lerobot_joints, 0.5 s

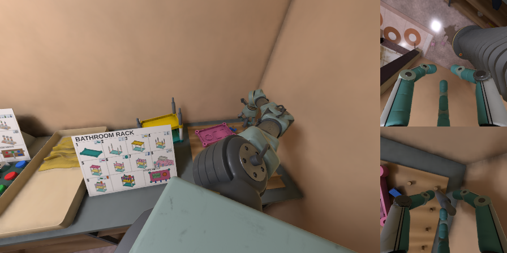R joints 125 121 -118 44 -132 71 -104, -26 -897 82, -1 -36 -93, -96 -25 11, 41, tips 0 -29 146, 25 15 146, -25 14 146. L joints 110 73 -81 135 -114 133 -72, 299 323 361, 0 0 -100, 0 -100 0, 34, tips 0 25 146, 21 -12 147, -21 -13 147. Torso joints 488. Base. Head -67 43. Camera 55 -78 680, 29 -67 -68, -92 -39 0
{"right_j1.pos": 124.7, "right_j2.pos": 120.7, "right_j3.pos": -117.7, "right_j4.pos": 44.3, "right_j5.pos": -131.9, "right_j6.pos": 71.0, "right_j7.pos": -103.7, "right_grip.pos": 29, "right_thumb_x.pos": 0.0, "right_thumb_y.pos": -28.7, "right_thumb_z.pos": 146.4, "right_index_x.pos": 24.8, "right_index_y.pos": 14.5, "right_index_z.pos": 146.2, "right_middle_x.pos": -24.8, "right_middle_y.pos": 14.1, "right_middle_z.pos": 146.2, "left_j1.pos": 109.9, "left_j2.pos": 72.9, "left_j3.pos": -80.9, "left_j4.pos": 135.4, "left_j5.pos": -113.9, "left_j6.pos": 132.6, "left_j7.pos": -72.4, "left_grip.pos": 24, "left_thumb_x.pos": 0.0, "left_thumb_y.pos": 25.1, "left_thumb_z.pos": 146.5, "left_index_x.pos": 21.4, "left_index_y.pos": -12.5, "left_index_z.pos": 146.7, "left_middle_x.pos": -21.5, "left_middle_y.pos": -12.5, "left_middle_z.pos": 146.7, "t1.pos": 488.1, "forward.pos": 0.0, "left.pos": 0.0, "turn_left.pos": 0.0, "pan.pos": -66.8, "tilt.pos": 42.7}

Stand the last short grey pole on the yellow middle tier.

{"right_j1.pos": 126.4, "right_j2.pos": 120.7, "right_j3.pos": -119.3, "right_j4.pos": 42.8, "right_j5.pos": -131.6, "right_j6.pos": 69.9, "right_j7.pos": -104.1, "right_grip.pos": 26, "right_thumb_x.pos": 0.0, "right_thumb_y.pos": -24.7, "right_thumb_z.pos": 146.4, "right_index_x.pos": 21.8, "right_index_y.pos": 12.5, "right_index_z.pos": 146.2, "right_middle_x.pos": -20.8, "right_middle_y.pos": 12.1, "right_middle_z.pos": 146.2, "left_j1.pos": 109.9, "left_j2.pos": 72.9, "left_j3.pos": -80.9, "left_j4.pos": 135.4, "left_j5.pos": -113.9, "left_j6.pos": 132.6, "left_j7.pos": -72.4, "left_grip.pos": 24, "left_thumb_x.pos": 0.0, "left_thumb_y.pos": 24.7, "left_thumb_z.pos": 146.6, "left_index_x.pos": 21.8, "left_index_y.pos": -12.2, "left_index_z.pos": 147.1, "left_middle_x.pos": -21.8, "left_middle_y.pos": -12.2, "left_middle_z.pos": 147.1, "t1.pos": 488.2, "forward.pos": -0.2, "left.pos": 0.1, "turn_left.pos": 0.0, "pan.pos": -66.8, "tilt.pos": 42.7}
